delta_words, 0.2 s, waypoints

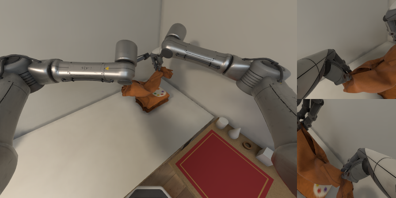R 56 376 619, 14 98 11, -71 2 70, 0, tips 17 41 135, 26 55 136, 7 57 136, -11 52 130. L -112 383 496, 8 99 6, 60 0 -80, 0, tips 17 -39 135, 25 -55 136, 7 -57 136, -11 -52 131. Base. Head 0 46. Camera 641, 0 73 69, 100 0 0

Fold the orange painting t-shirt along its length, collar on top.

R up 1 near 2 tipaway 0t502520492i496489496m499494497r500500500 L up 1 near 2 tipaway 0 close 1t502481493i497510496m500506497r500500500 B502500496
